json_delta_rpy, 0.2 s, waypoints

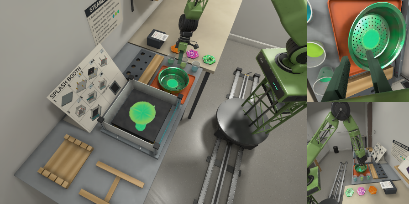R 689 -110 117, 12 36 -93, 30 88 38, 34. Base. Camera 916 703 938, -4 -53 -84, -100 5 2

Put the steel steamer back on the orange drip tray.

{"arm": {"position": {"x": -5.8, "y": 3.3, "z": 23.0}, "rotation": {"roll": 0.1, "pitch": 0.2, "yaw": 0.1}}}
